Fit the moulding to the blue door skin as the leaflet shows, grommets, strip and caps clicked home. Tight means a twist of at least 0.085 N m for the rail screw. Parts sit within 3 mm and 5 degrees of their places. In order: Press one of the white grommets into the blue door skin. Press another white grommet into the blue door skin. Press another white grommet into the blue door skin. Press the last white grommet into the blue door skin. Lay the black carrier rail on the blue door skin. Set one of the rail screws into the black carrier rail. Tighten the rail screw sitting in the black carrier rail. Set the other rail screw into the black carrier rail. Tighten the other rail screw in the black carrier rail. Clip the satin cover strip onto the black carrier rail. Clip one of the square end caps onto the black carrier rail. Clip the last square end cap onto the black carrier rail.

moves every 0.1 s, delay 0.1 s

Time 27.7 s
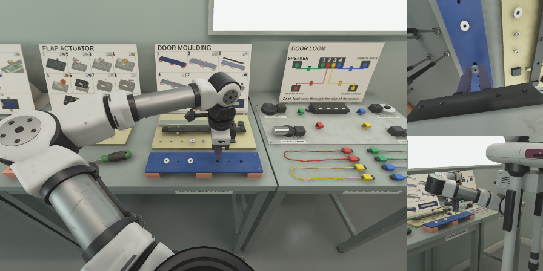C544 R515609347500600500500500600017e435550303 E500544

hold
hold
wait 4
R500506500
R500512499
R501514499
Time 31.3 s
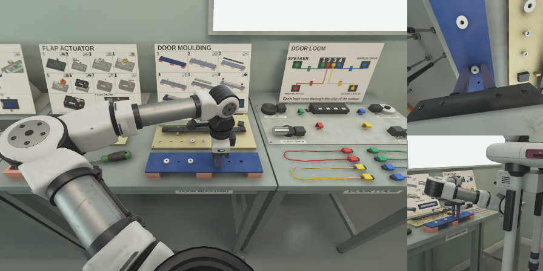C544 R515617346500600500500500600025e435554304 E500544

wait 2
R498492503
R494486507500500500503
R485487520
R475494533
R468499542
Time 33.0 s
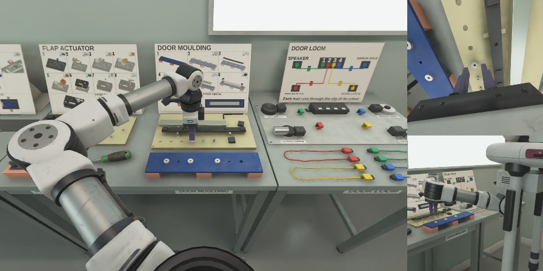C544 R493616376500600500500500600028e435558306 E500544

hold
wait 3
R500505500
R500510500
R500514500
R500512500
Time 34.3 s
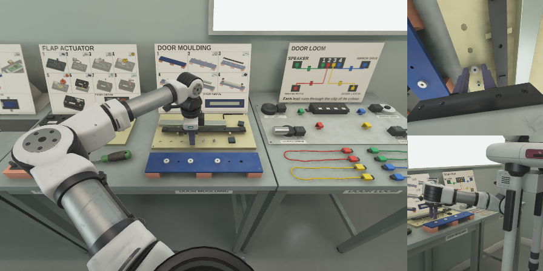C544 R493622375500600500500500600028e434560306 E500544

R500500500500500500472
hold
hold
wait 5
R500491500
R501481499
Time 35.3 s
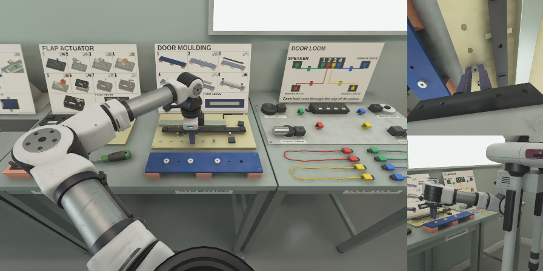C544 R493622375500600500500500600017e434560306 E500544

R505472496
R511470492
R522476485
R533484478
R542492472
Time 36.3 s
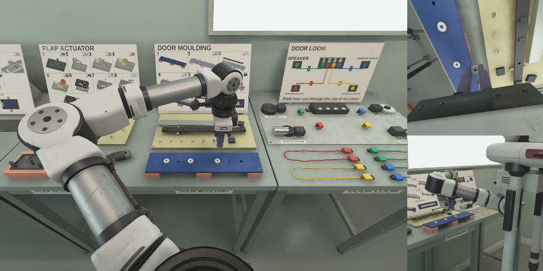C544 R519608357500600500500500600017e441551311 E500544

R534502477
R525503482
R514503490
R506503496
R501502500
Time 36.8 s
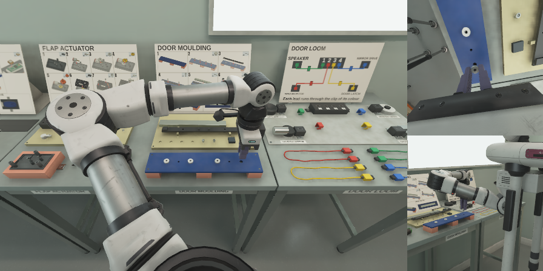C544 R535609347500600500500500600017e449549317 E500544

hold
hold
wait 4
R500506500
R500512500
R501515500
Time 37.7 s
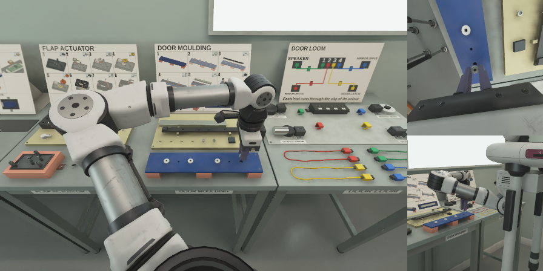C544 R535611347500600500500500600017e449549317 E500544

R501512501
R500508500
R500505500
hold
hold
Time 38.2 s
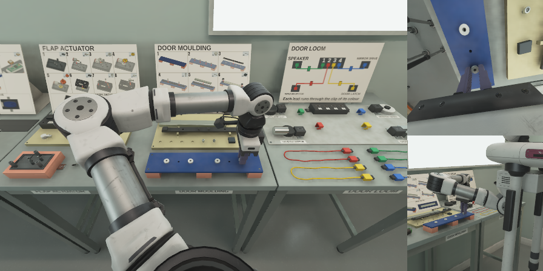C544 R535616347500600500500500600017e449552318 E500544

hold
R500503500
R500507500
R500510500
R500510500
hold
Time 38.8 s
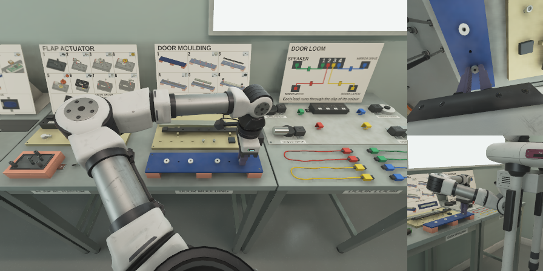C544 R535617347500600500500500600017e449552318 E500544

hold
R500504501
R500500501
R500498501
R500497501
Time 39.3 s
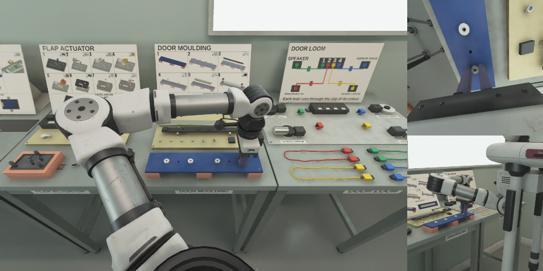C544 R535617346500600500500500600017e449552318 E500544

hold
hold
R500499501
R500501501500500500510
R500501501500500500508
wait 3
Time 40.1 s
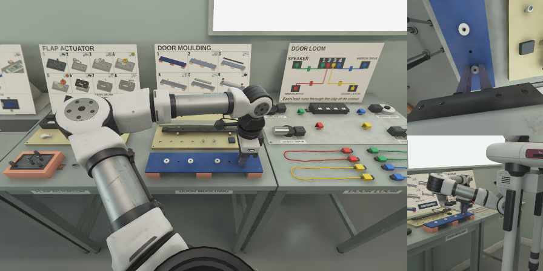C544 R535617347500600500500500600025e449552318 E500544

hold
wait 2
R498492502
R495485507500500500505
R485486521
R475493534
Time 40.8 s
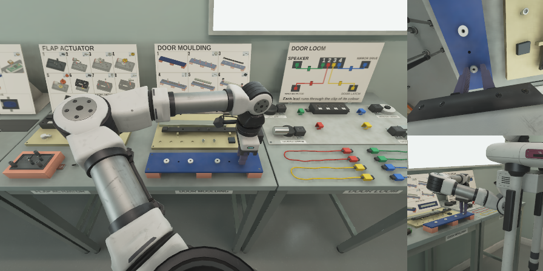C544 R534614348500600500500500600025e449551317 E500544

R467498544
R466499547
R465500547
R465501547
R466501546
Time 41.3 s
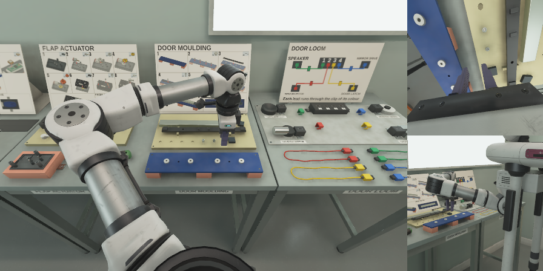C544 R519612368500600499500501600030e445554316 E500544

R468500544
R474501536
R481503526
R490504515501500500500
R496503506
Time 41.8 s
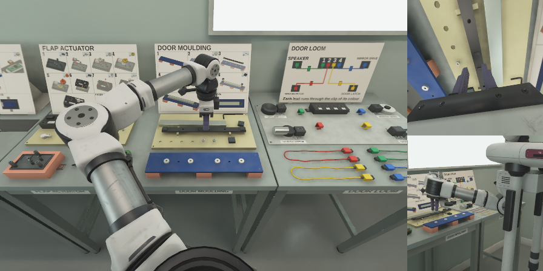C544 R505613388500600499500501600030e447557318 E500544

R499502501
R500501500
hold
hold
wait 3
R500506500
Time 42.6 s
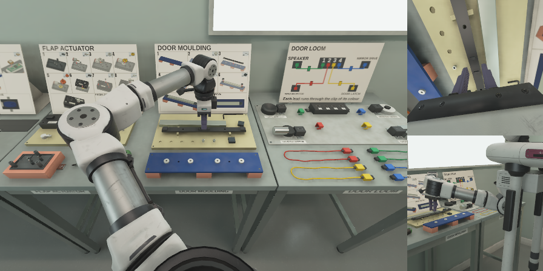C544 R504614389500600500500500600030e447557318 E500544

R500512499
R499516499
R499515499
R500511500
R500506500
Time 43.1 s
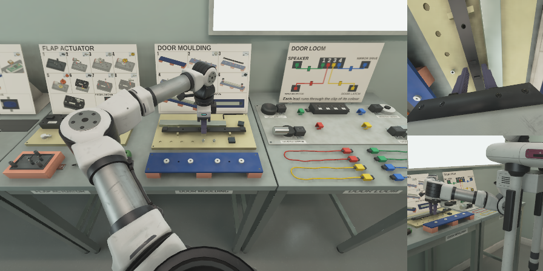C544 R504620389500600500500500600030e446560318 E500544

hold
hold
R500500500500500500470
hold
hold
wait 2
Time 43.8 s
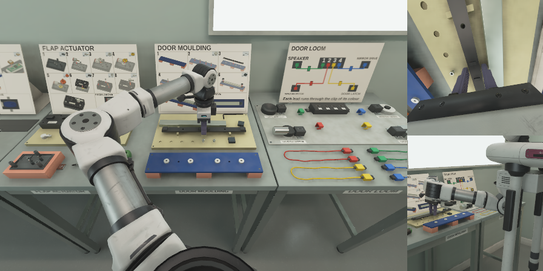C544 R503621389500600500500500600024e446560318 E500544

hold
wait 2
R500491500
R500482498
R500475491
R500475481
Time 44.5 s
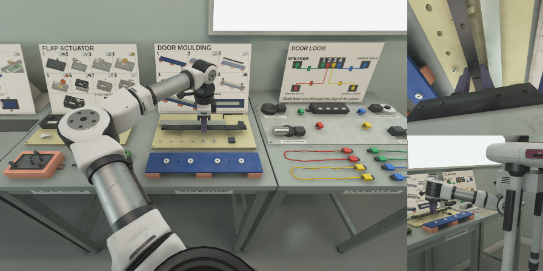C544 R504616388500600500500500600023e446559318 E500544

R500482466
R500490454
R500498446
R500499444
R500500445
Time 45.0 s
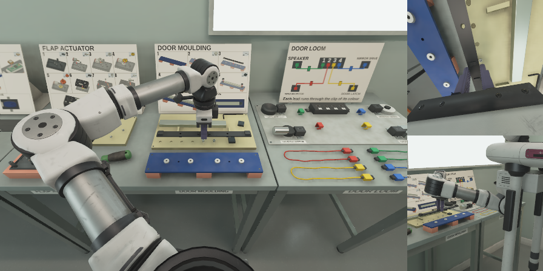C544 R504610368500600501500499600023e438553308 E500544

R500500449
R500502458
R501503469
R501504483
R500504493
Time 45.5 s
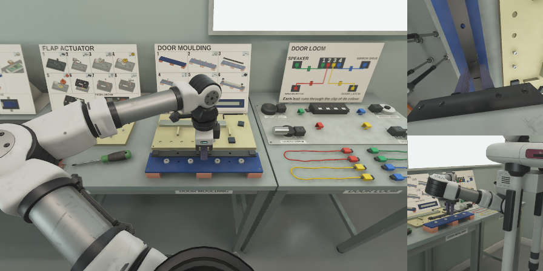C544 R504611347500600500500500600023e429551296 E500544

hold
hold
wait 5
R500504500
R500508500
R501511499
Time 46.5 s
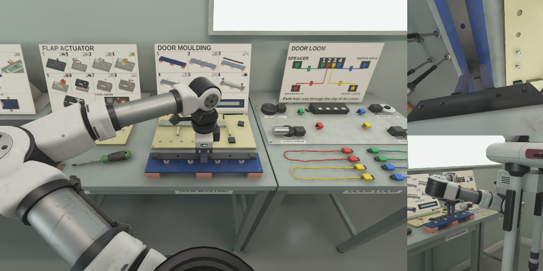C544 R504612347500600500500500600023e429552295 E500544

R501510500
R500507500
R500504500
hold
hold
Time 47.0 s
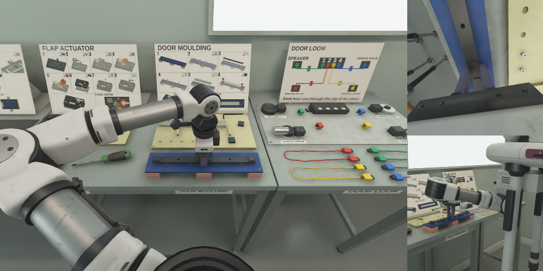C544 R504616347500600500500500600023e428554296 E500544

hold
R500501500500500500510
R500501500500500500508
hold
hold
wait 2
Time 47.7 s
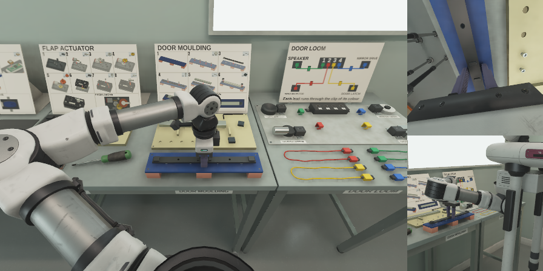C544 R504617346500600500500500600031e428554296 E500544

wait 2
R500493501
R500486502500499500489
R500482510500493500500
R500484519500484500500
R499490533500474500500
R499496544500466501500
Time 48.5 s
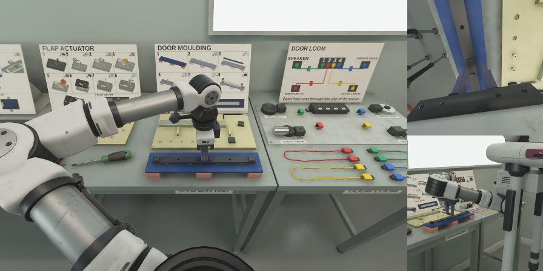C544 R504611350500600500490500600023e430551297 E500544

R499500548500463501500
R500501546500464500500e519500523
R499503535501471500500
R500506523501479500500
R500511513501489500500
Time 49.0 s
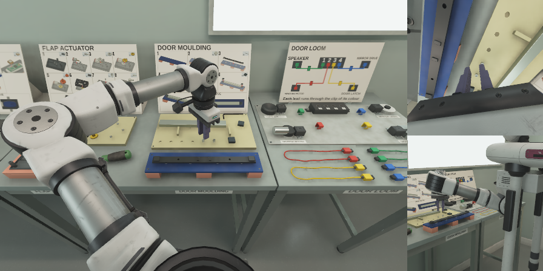C544 R503610371500600499437501578020e439549307 E500544

R500514509
R500512505
R500507502
hold
hold
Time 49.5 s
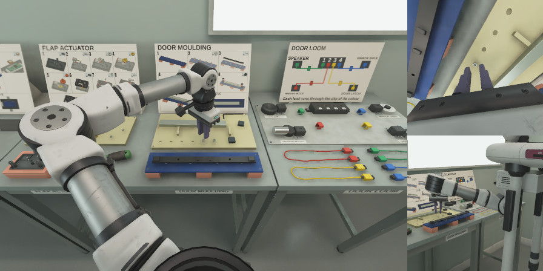C544 R503615376500600500430500572020e440551310 E500544

hold
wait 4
R499506499
R499512499
R499515499
R500513500
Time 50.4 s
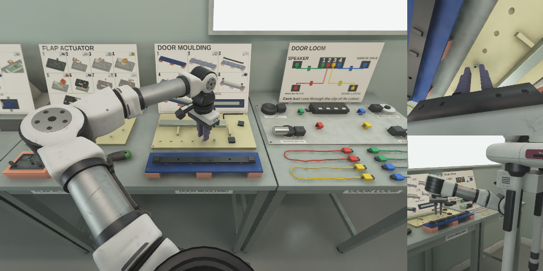C544 R503618375501600500430500572020e440552310 E500544

R500509500
R500505500
R500502500
R500501500
R500501500500499500480
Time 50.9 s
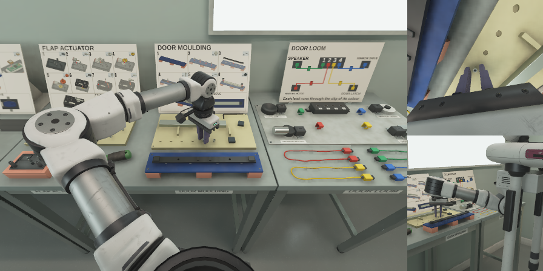C544 R503621375500600500430500572020e440554310 E500544

R500500500
hold
hold
hold
hold
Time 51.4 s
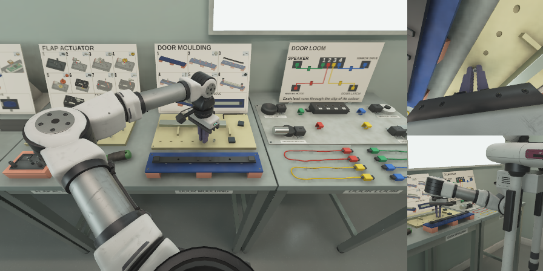C544 R503621375500600500430500571009e440554310 E500544

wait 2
R500491500
R500481500
R498470498
R495466494500499501500
R490468486500493501500
R485474478499484500500
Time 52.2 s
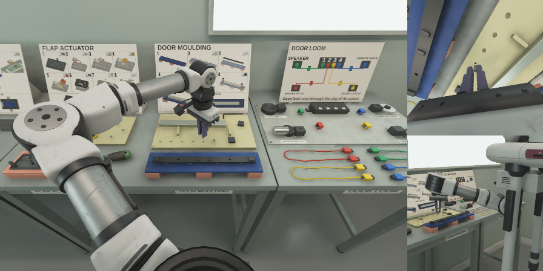C544 R502611374500600500429500571009e440549308 E500544

R476484467499473500500e476496468
R470491459500465500500e470502459
R467498454500462500500e470500452
R469500456499465500500
R475502465499472500500
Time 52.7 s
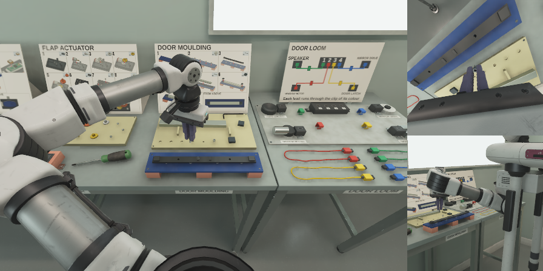C544 R490603358500600501405500532009e428545290 E500544

R482503475499480500500e487503472
R491504487499489500500e491511488
R496504495e494515498
R499503499500500501500e498508502
R500501500e499504501
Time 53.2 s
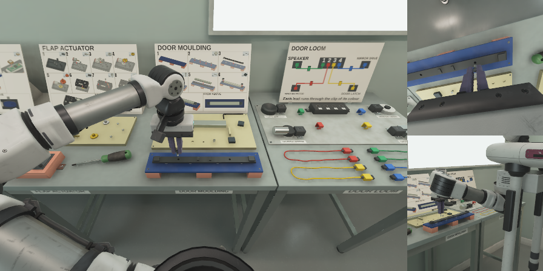C544 R482605347501600500400501501009e422547278 E500544

hold
hold
hold
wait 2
R500505500
R500509500
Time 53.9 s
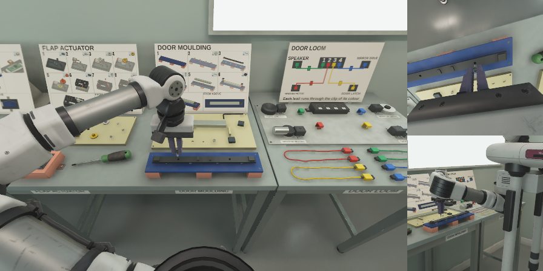C544 R482605347500600500400500502009e422548279 E500544

R501511500
R501510501
R500509501
R499509500
R500509499
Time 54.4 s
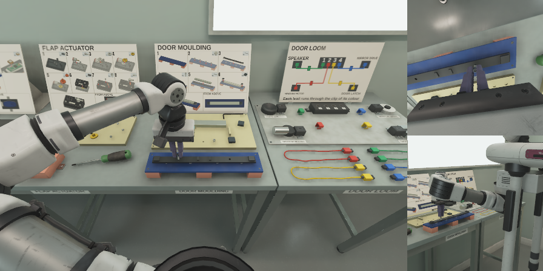C544 R483609347500600500400500502009e422550279 E500544

R500508499
R500506500
R500504500
hold
hold
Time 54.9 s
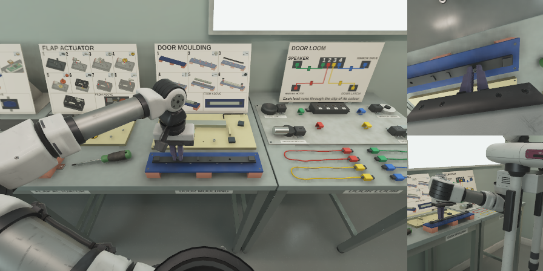C544 R482613347500600500400500502009e421551279 E500544

R500501500500523499500
R500501500500546499500
R500501500500559499500
R500501500500560499500
R500501500500561499500
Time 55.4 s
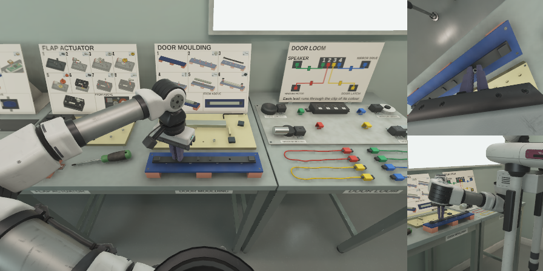C544 R482613346500600500413500549009e420555280 E500544

R500501500500561500500
R500501500500561500500
R500501500499560500500
R500501500499560499500
R500501500499560499500
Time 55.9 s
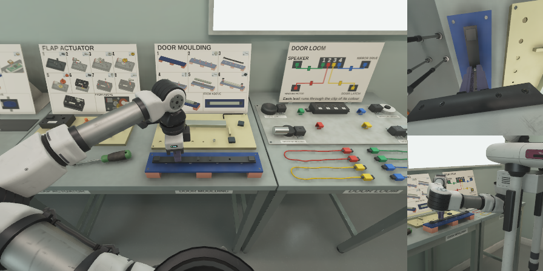C544 R482613347500600500498500600009e419562281 E500544

R500501500500561499500
R500501500500561500500
R500501500500561500500e501497501
R500501500500560500500e501493500
R500500500500560500500
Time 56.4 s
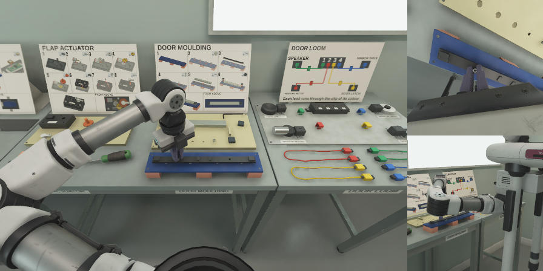C544 R482613347500600500585500552009e419567282 E500544

R500500500500560500500
R500500500500560499500
R500500500500556499500
R500500500500537500500
hold
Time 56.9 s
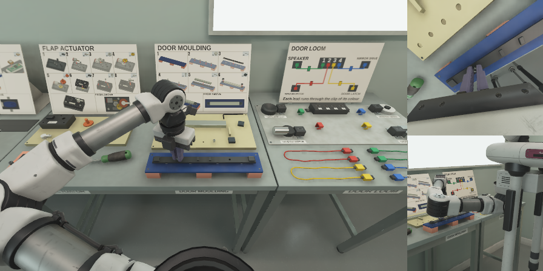C544 R482613347500600500589500455009e419569282 E500544

R500500500500503500500
hold
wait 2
R500500500500500500510
R500500500500500500507
hold
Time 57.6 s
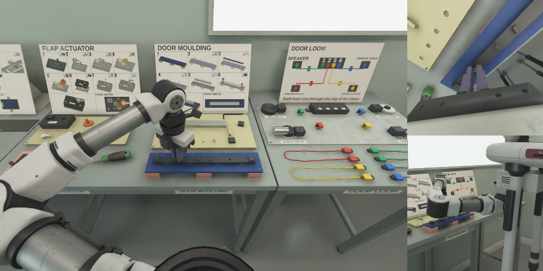C544 R482613347500600500582500443009e419570283 E500544

hold
hold
hold
R500500500500487500500
R500500500500465500500
